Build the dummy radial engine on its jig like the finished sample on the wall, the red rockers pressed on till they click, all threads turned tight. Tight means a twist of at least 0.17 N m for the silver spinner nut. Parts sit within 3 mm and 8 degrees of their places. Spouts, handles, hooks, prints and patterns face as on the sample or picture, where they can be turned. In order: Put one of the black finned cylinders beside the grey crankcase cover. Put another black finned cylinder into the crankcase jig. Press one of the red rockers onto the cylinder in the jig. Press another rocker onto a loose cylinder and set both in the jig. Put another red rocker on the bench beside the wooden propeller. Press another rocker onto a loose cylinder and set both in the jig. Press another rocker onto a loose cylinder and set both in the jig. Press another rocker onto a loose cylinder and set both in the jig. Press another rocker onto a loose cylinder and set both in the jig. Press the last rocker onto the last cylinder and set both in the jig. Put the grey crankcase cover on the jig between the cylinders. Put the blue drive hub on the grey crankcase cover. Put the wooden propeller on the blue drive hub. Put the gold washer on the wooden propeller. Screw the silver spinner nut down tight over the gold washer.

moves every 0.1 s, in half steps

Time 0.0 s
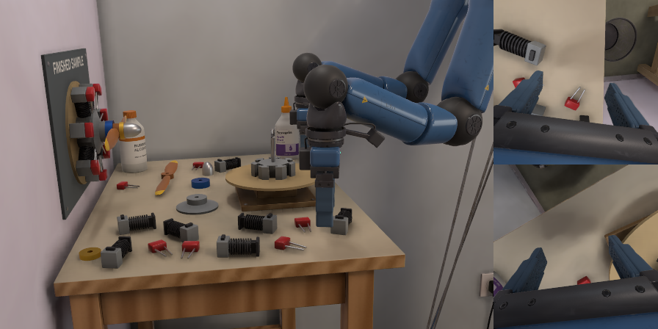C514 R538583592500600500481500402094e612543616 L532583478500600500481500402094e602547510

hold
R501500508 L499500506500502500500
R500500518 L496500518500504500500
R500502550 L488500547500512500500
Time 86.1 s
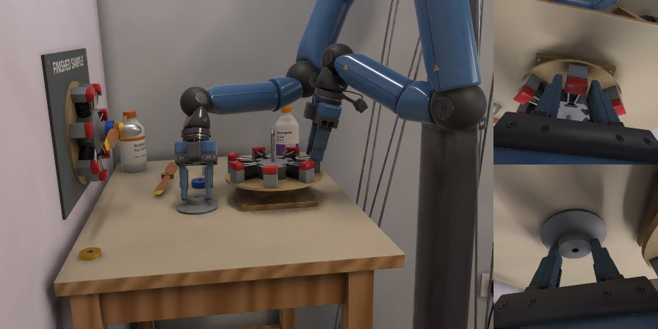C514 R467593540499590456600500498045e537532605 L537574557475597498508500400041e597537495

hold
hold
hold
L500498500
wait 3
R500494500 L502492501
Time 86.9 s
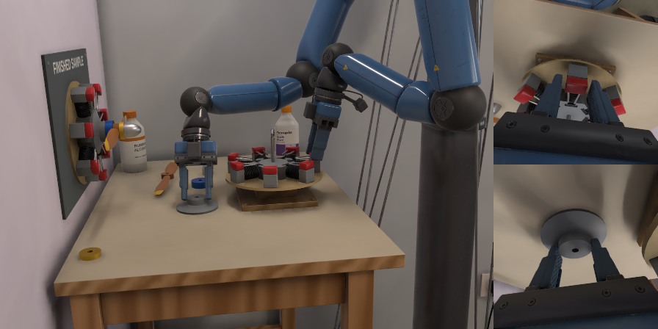C514 R467593540499590456600500498045e537532605 L537574557475597498508500400041e596537495

R500486500 L505482498501500498500
R500462500 L511472490501500494500
R499440502 L520468474499500487500
R501420503 L525482445500500476500
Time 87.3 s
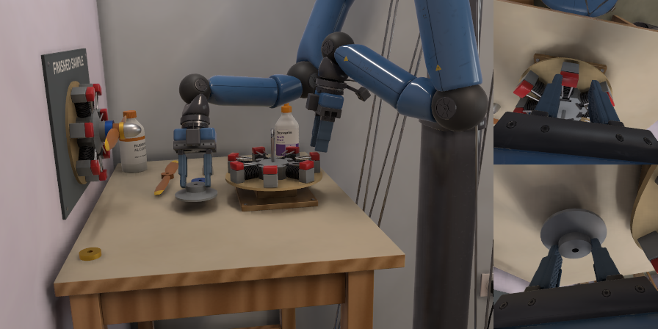C514 R467583541499590457600500497045e538533605 L540568553483598499508500400041e598537495

R503412503 L526502424503500469500
R511406505 L521520415503500475500
R525404507 L513530423501500483500
R553406513 L507530446
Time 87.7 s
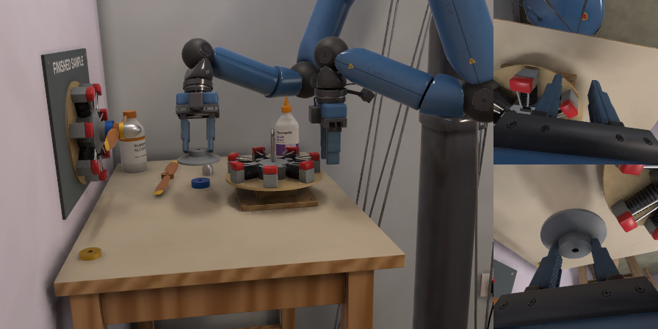C514 R471562542498590457600501497045e538533605 L544573536500600501508501400041e612534499

R580414521 L502522472
R598432527 L500512489
R607452531
R610466534
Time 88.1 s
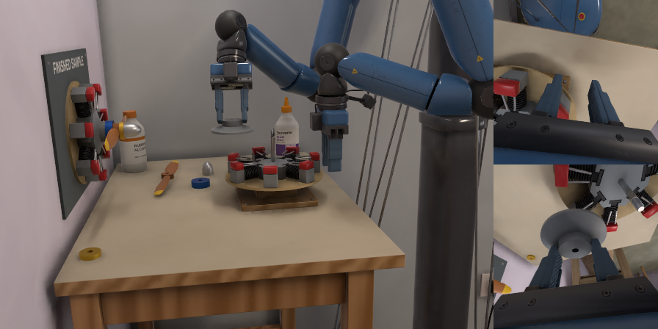C514 R493548548498590456600501497045e549537610 L544575534500600501508501400041e615533501

R605476534
R593492527
R576508517
R549514509500498500500
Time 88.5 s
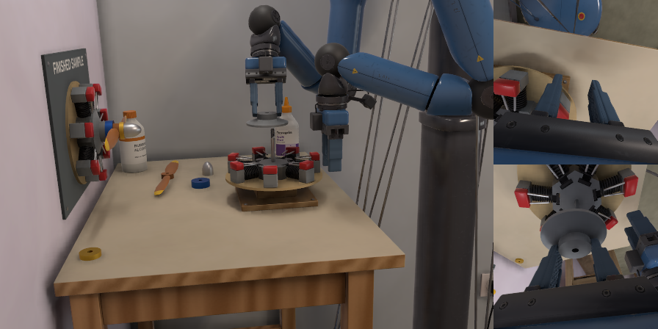C514 R511548553498590456600501497045e563540618 L544575534500600500508500400041e615533501

R523510502
R507506499
hold
R500500500
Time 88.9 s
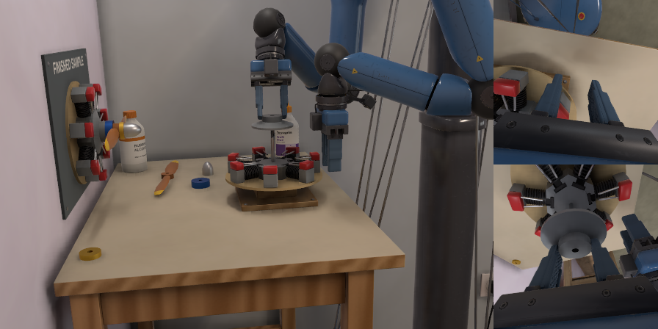C514 R513549553499590456600501498045e566540620 L544575534500600500508500400041e615533501

hold
hold
hold
R500500500
R500502500
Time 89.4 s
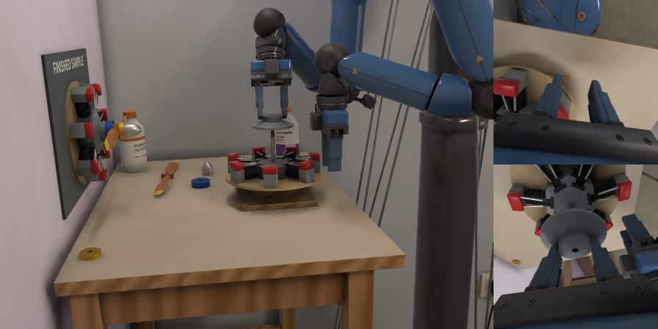C514 R513549554499590456600501498045e566540620 L544575534500600500508500400041e615533501

R500506500501500498500
R500512500
R500518500
R500524500
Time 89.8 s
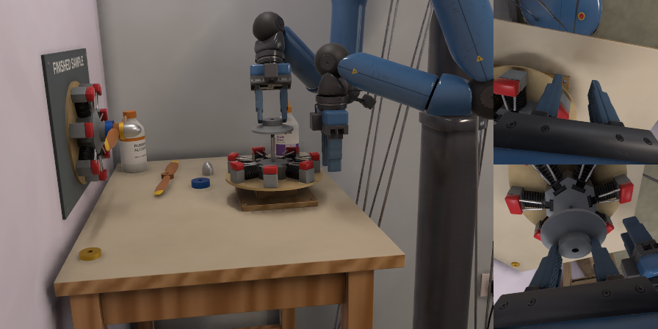C514 R513551553499590457600500498045e567540621 L544575534500600500508500400041e615533501

R500530500
R501538503
R501540503
R500540500
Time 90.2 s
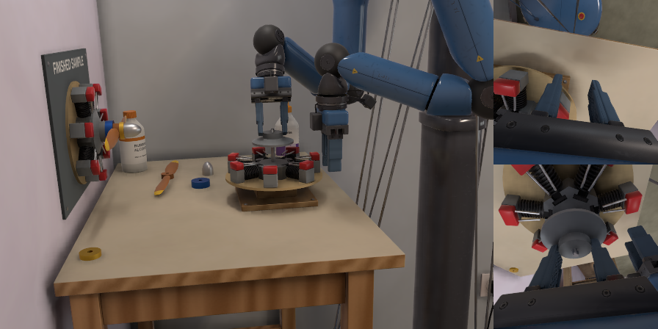C514 R513560554499590457600500498045e570541624 L544575534500600500508500400041e615533501

R500538500
R500534500
R502528501
R502524501
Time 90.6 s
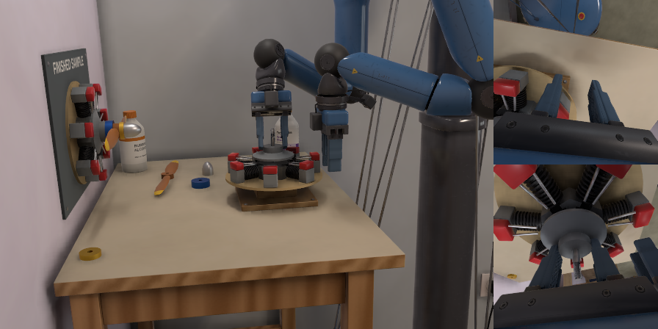C514 R513568554499590457600500498045e573541626 L544575534500600500508500400041e615533501

R500516500
R500510500500500500511
hold
hold
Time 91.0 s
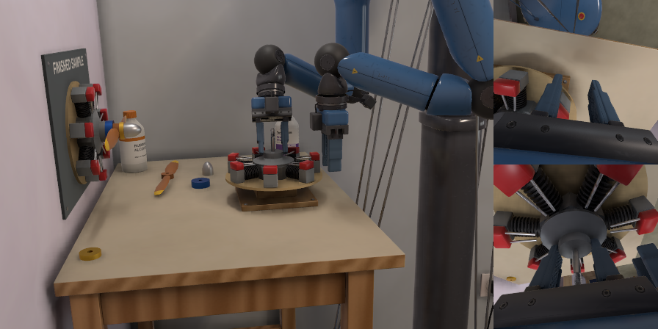C514 R513570554499590457600500498045e573540626 L544575534500600500508500400041e615533501

hold
hold
hold
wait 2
R498492504500500500493 L500490500
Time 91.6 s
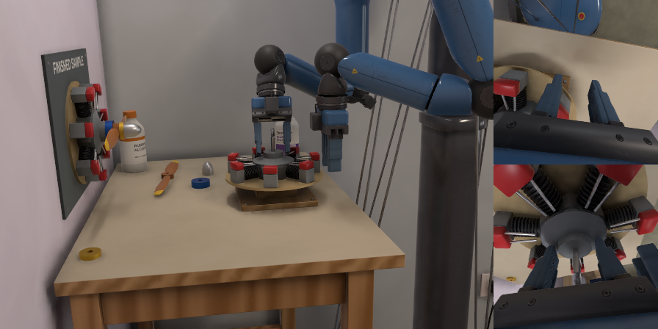C514 R513570554499590457600500498056e573540626 L544575534500600500508500400041e615533501

R497484512 L496480500500500500523
R483474534 L481472498499500502500
R465468557 L460468497498500504500
R443480573 L427472497499498508500
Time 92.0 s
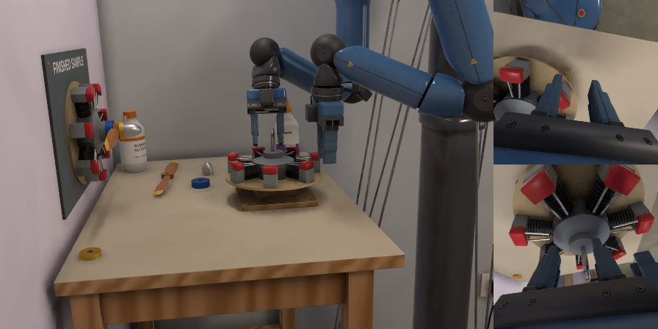C514 R509565561499590457600500498049e573540625 L540570533498600500508500400046e611535504

R427500579 L396478497499498513500
R418518579 L383482502498498514500
R414528578503498499500 L383484511497496516500
R414532573504496500500 L389486522497496516500
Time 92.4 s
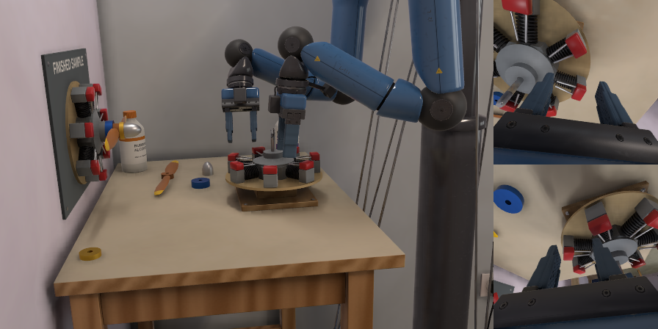C514 R492568578500590457600499499049e565540622 L516565534488599499510500401064e592540513

R413532570504496502500 L398486531499498517500
R411532570504496502500 L407488541499498517500
R409532566 L414492553498498519500
R407532565 L418506564498498519500
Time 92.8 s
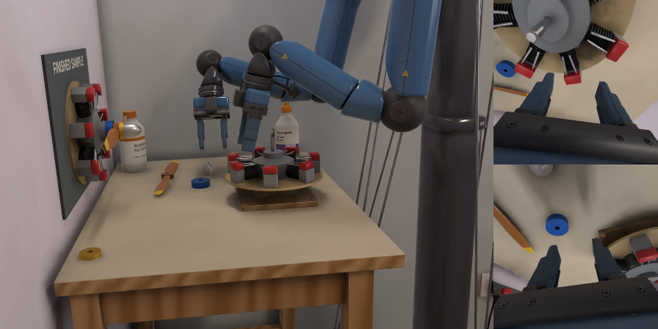C514 R473575593501591458600500502049e550538622 L494563543476597497512500401064e576540519

R406532563 L424520571497498516500
R403532559 L429542580497496516500
R403534555 L431560589499496517500
R412542544 L438572599499498517500
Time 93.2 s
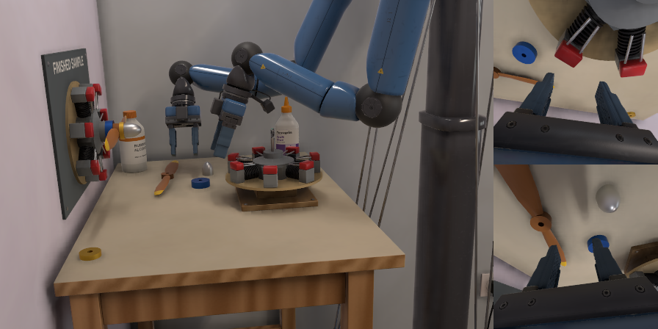C514 R454581604501591458600499502049e531532626 L480570558466594494514499401064e565539526

R425548530 L448576606500500515500
R450538514 L461572601500500509500
R473524506 L472562586500500504500
R491512500 L486542555501500503500
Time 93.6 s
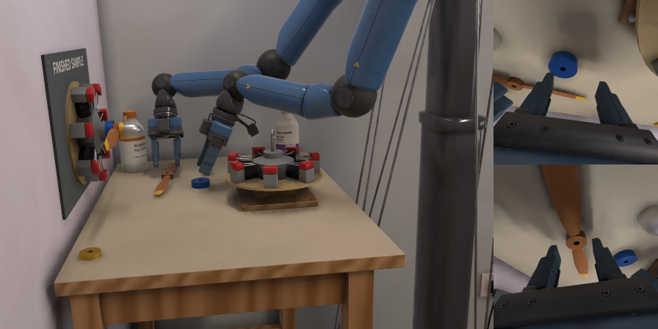C514 R441590610501591458600499502049e518524628 L468585580458591492515499401064e555534537

R499504497502500501500 L497522525
L503510508
R501498498
hold
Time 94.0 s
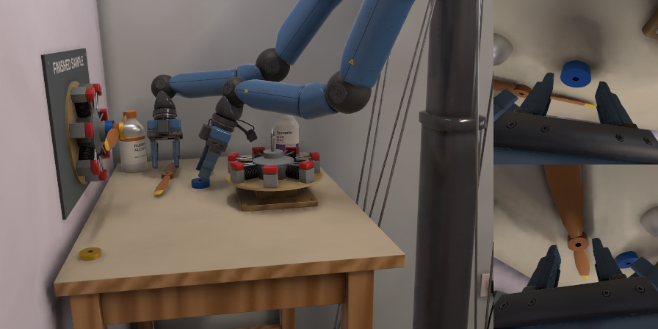C514 R440591610501591459600500502049e518524628 L467590585457590493515499401064e554533539

L500500500
R500500500
R503502497 L499502502502500501500
R506504492502500501500 L499506502
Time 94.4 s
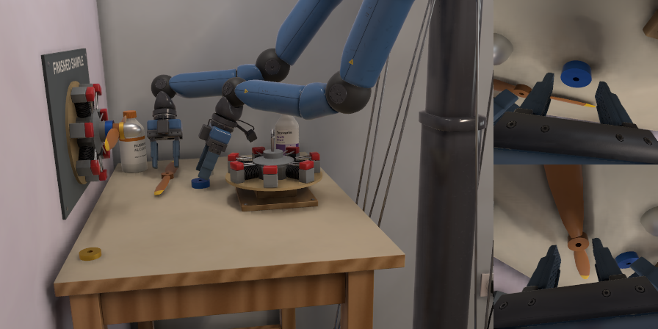C514 R440591610501591459600500502049e518524628 L467590585457590493515500401064e554533539

R507510490 L498512499
R504516491 L495516498499500502500
R502518490 L490518498
R500516491500500500460 L489518500500500500460
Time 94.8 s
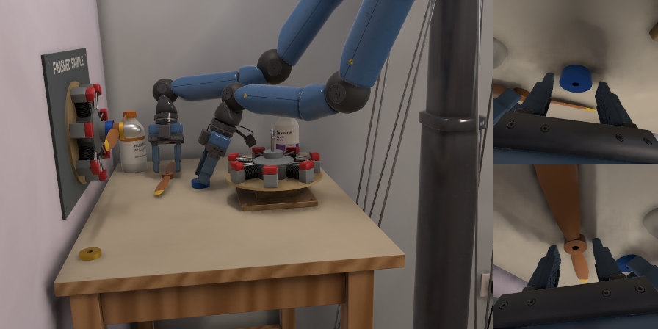C514 R441593608501592460600500502049e519525627 L466593585456590493515500401064e553533539

R501514494500500500460 L491514500500500500460
R499508497500500500460 L496510498500500500460
R501502498
R501500498500500500460 L502500501502500501460
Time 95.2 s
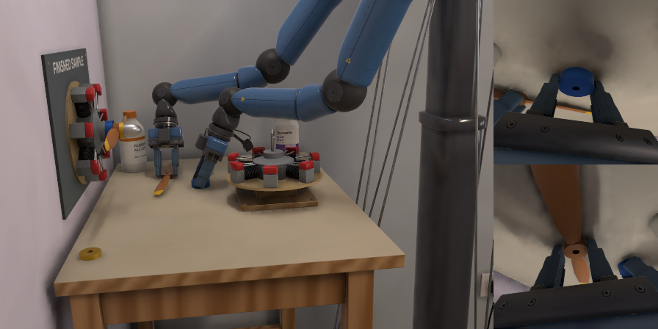C514 R441596607501591460600500502034e518524626 L464596585457590493515500401047e552533540

R503500499500500500490 L502498501500500500490
R502500501500500500490 L502500501500500500490
R500500500500500500490 L500500500500500500490
hold
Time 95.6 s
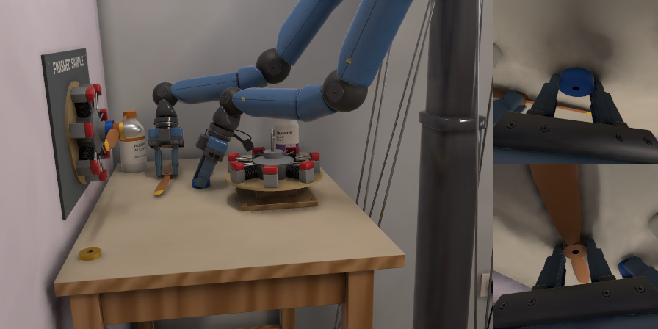C514 R441596607501591460600500502034e518524626 L465596585456590493515500401047e552533540

hold
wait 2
L500492500
L502482501
L504460500
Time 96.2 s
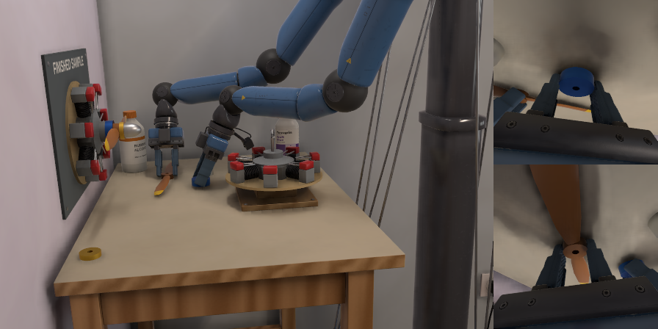C514 R441596607501591460600500502034e518524626 L465594585456590493515500401047e552533539

L511438496
L529418485
L549408474
L567414462
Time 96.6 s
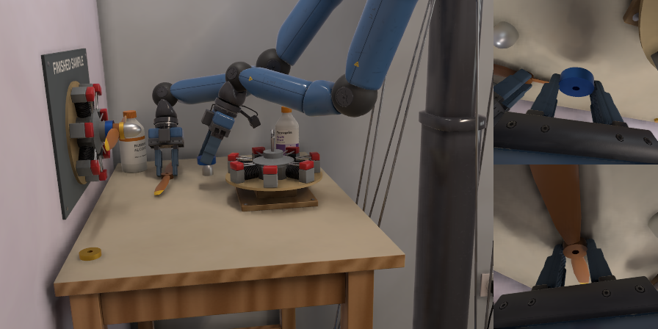C514 R441596607501591460600500502034e518524626 L469580583456590494515501401047e558535535

L578426454
L583434448
L583440448
L585442448
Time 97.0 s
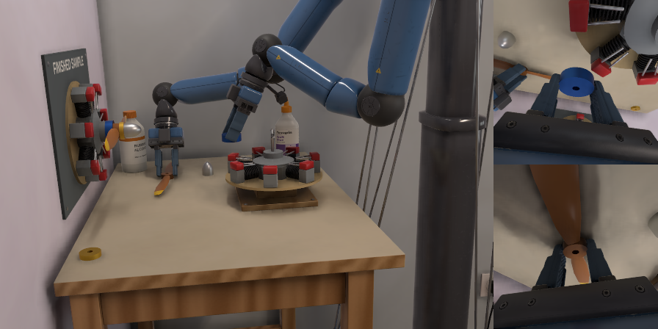C514 R441596607501591460600500502034e518524626 L489562571456590494515501401047e570539526

L583444448
L579450448
L571462449
L556482455
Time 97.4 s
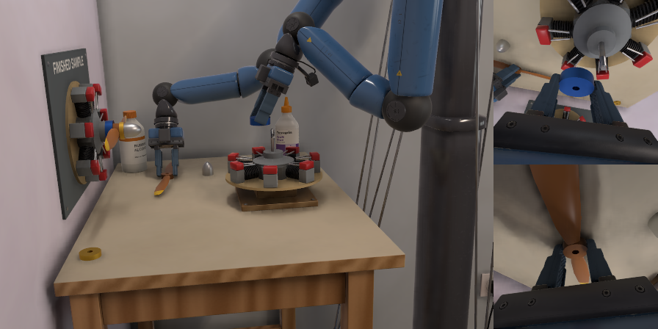C514 R441596607501591460600500502034e518524626 L506551560456590494515501401047e581541517

L537500462
L518508475
L505508489
hold
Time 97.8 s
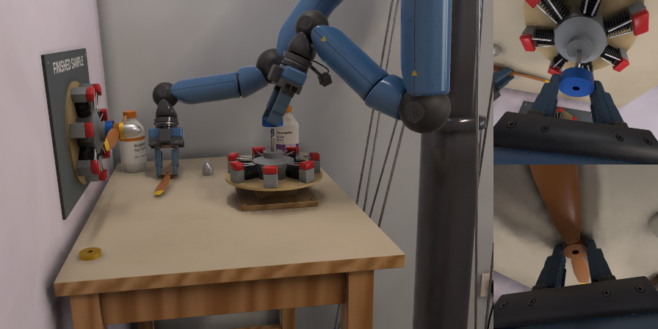C514 R441596606501592460600500502034e518524626 L511552554456590494515500401047e587540511

hold
hold
hold
L502502501500502500500
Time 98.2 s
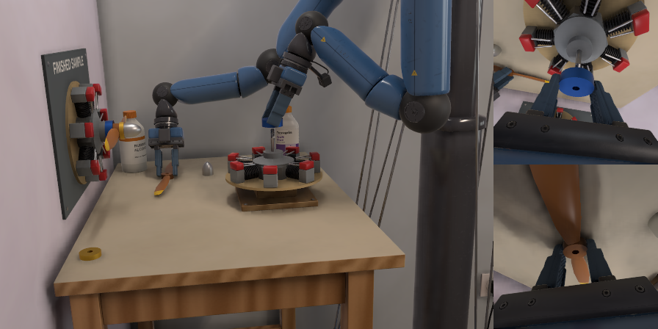C514 R441596607501591460600500502034e518524626 L511552555456590493515500401047e587540511

L502504501
L500508500
L500512500
L500518500
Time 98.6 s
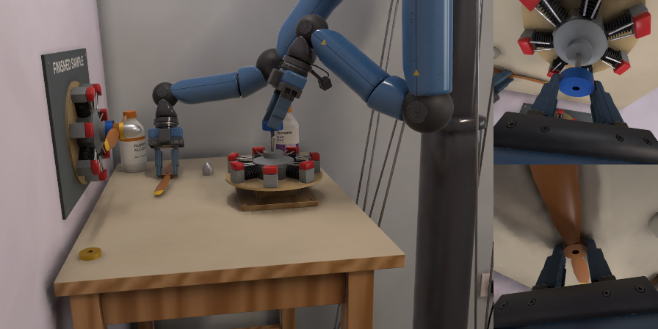C514 R441596607501591460600500502034e518524626 L511554555457590494515500401047e588540511

L500522500
L500526500
L500530500
L502532501
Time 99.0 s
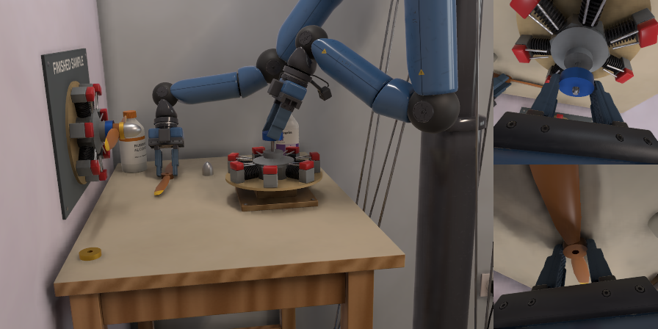C514 R441596607501591460600500502034e518524626 L511560555456590494515500401047e590540508

L502532501
L500526500
L500522500
L500516500
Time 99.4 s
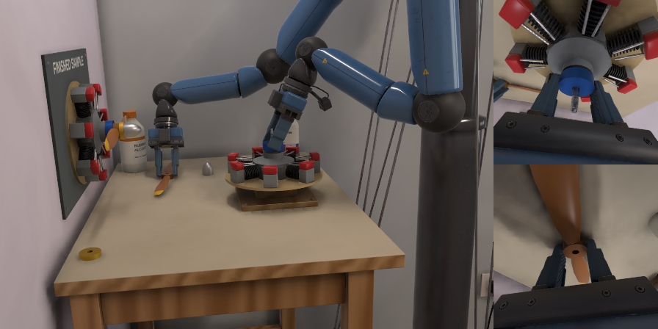C514 R441596607501591460600500502034e518524626 L511567555456590494515500401047e592539507

L500510500500500500512
hold
hold
hold
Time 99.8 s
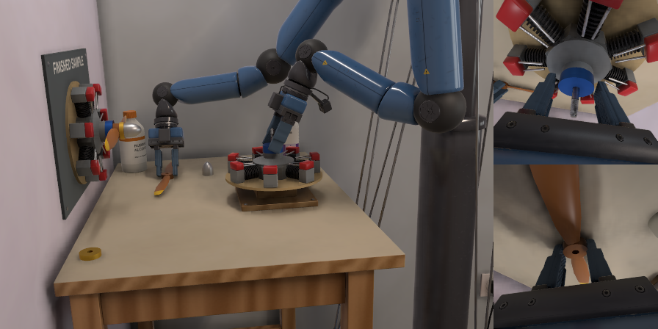C514 R441596607501591460600500502034e518524626 L511567555456590494515500401059e592539506

hold
hold
L504492500
L504482500500500500495
L494468493
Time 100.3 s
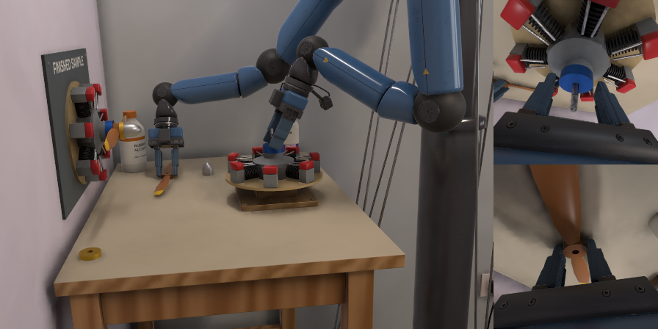C514 R441596607501591460600500502034e518524626 L512565554456590494515500401059e592539506

L481460483
L453474468
L427494454
L411508444499500502500
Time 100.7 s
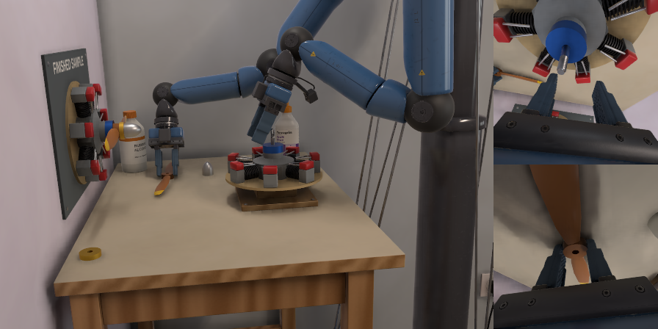C514 R441596607501591460600500502034e518524626 L499561546457590494515500401054e589540512

R501496498 L405518439
R503480488 L404524435500500504500
R509460475 L405524433499500508500
R520432452 L409524430499498508500
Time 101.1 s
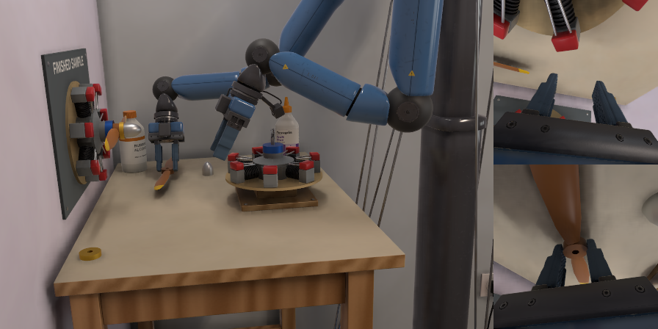C514 R442590603500592460600500502034e521526625 L478566532454588494514501401054e580541517

R532414429 L411524429499498508500
R543420414 L413526425499500508500
R550434409 L414526424499500508500
R556448409 L415526422499500508500
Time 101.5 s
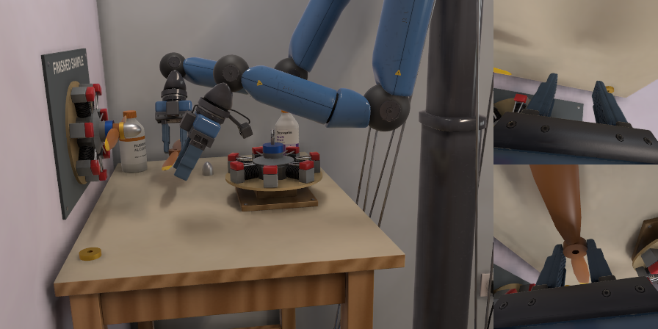C514 R452573584500592460600501502034e529531619 L459571516449586493515501401054e568540517

R561458414 L417526421499500508500
R569462421 L421528418497500507500
R576462429 L422528416497500507500
R583462439 L422532414499498508500
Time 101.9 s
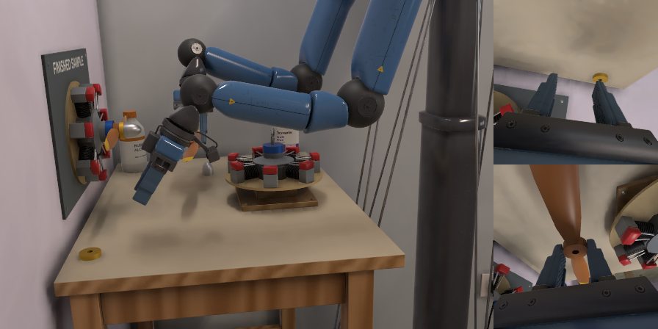C514 R465566569500592460600500502034e539535614 L443577500445583492515500401054e555536513

R586462445 L423538413499498508500
R591464454 L425550418
R596464462498498499500 L431556429498500504500
R601464471498494499500 L452544452
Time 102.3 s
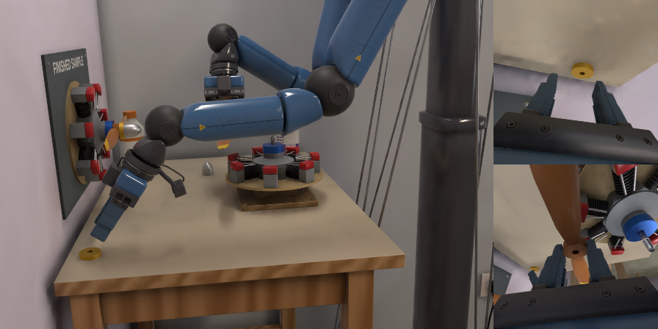C514 R488557558500591460600501502034e551538614 L426588480442581491515500401054e538529506

R608464479499492497500 L474528475
R609470483501490498500 L491512491500500500500
R600480488500490500500
R571494493498492499500 L501500503
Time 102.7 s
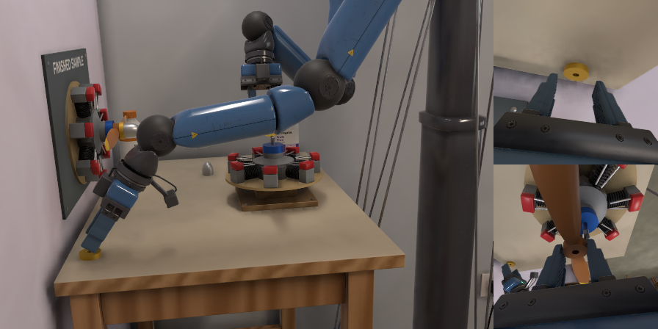C514 R510551555503592460600501509034e562540618 L424591478442581491515500401054e533525503

R538504493
R513506495
hold
R498502499
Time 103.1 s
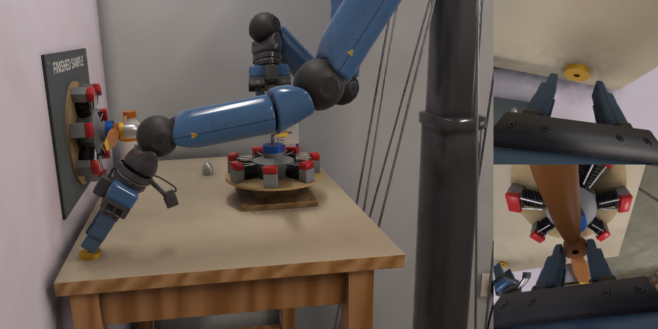C514 R513552554504591459600500510034e565540620 L423591478442581491515500401054e533525503

hold
hold
hold
R502498501 L502498501
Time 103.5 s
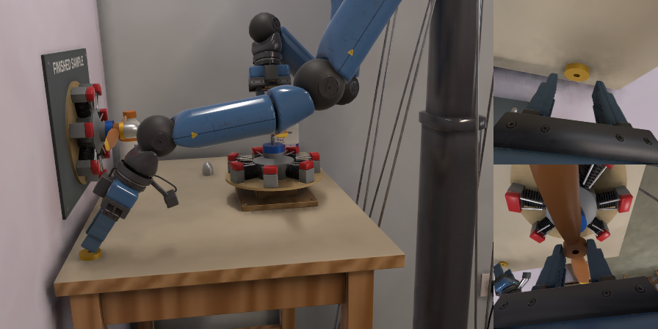C514 R513552554504591459600500510034e565540620 L423591478442581491515500401054e533525503

R503498499
hold
R500500500
hold
hold
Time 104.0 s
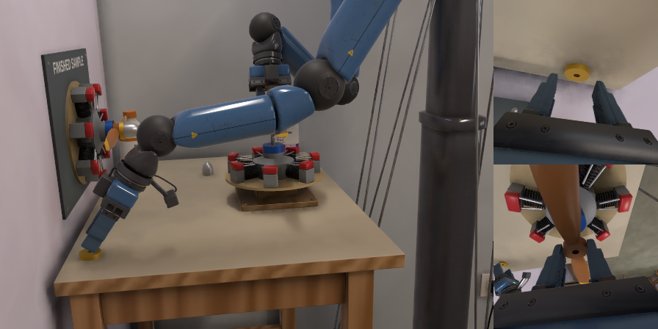C514 R513552554504591459599500510034e565540620 L423591478442581491515500401054e533526503

R498502499500498500500 L498502499
R496504498502496501500 L495508498
R498508499503496499500 L490514498
R500512500501496498500 L486518498500500500460
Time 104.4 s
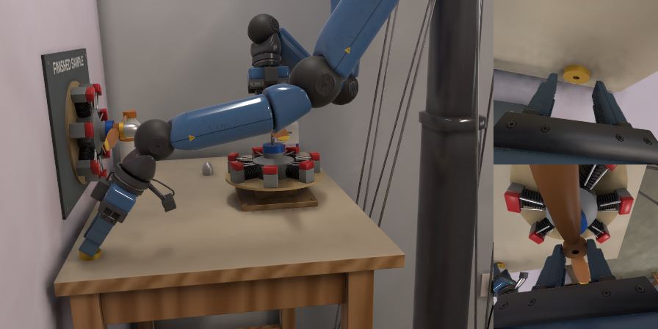C514 R513554554505592461599500513034e564540619 L422593478442581491515500401054e531524503

R500516500 L487516499500500500460
R500520500499498502500 L492510499500500500460
R500524500 L497504501500500500460
R502528501 L502500501500500500490
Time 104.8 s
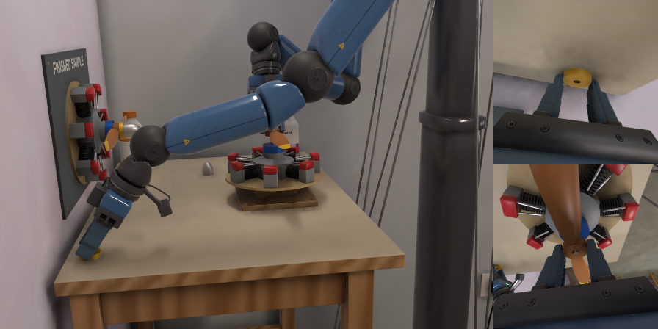C514 R513558554505592460599500514034e566540620 L420595478442581491515500401037e527521502

R500526500 L502500501500500500490
R500522500 L500500500500500500490
R500516500
R500510500500500500511
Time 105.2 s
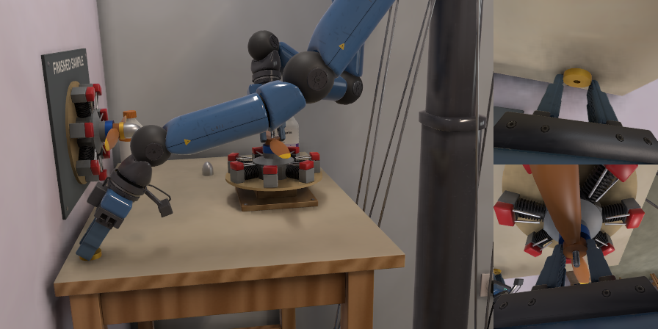C514 R513563554505592460599500514034e568541622 L420595478442581491515500401037e528522502

R500504500
hold
hold
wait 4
R498500499 L498502499
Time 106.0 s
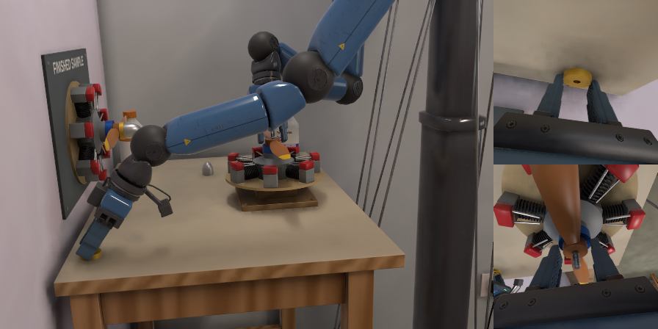C514 R513563554505592460599500514045e568541622 L420595478442581491515500401037e528522502

hold
hold
hold
R498492504 L508492506
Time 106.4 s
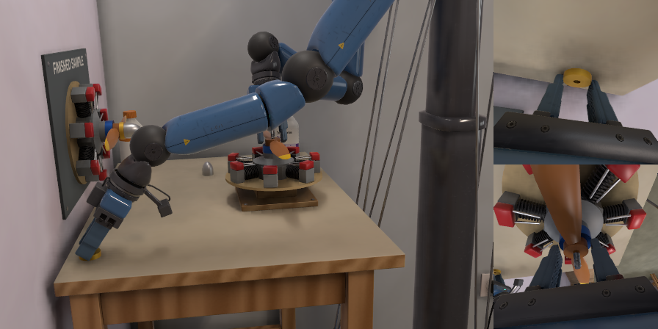C514 R513563554505592460599500514045e568541622 L420595478442581491515500401037e527521502

R499482508 L522480514
R499470513 L541462530500502500500
R501460518 L559450544500504500500
R494460517 L570448558500506500500
